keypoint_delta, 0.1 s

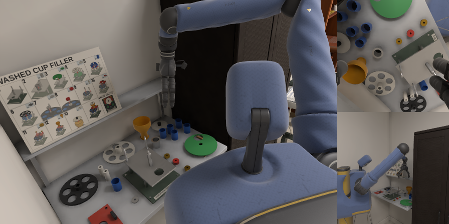R -54 495 914, -11 99 -5, 9 -4 -100, 130, tips 0 -81 177, 15 71 178, -15 71 178. Base. Camera 838, -5 54 84, 100 10 0

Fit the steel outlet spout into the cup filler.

R452479519520498487496504522t500509500i500489500m500489500 B500500500
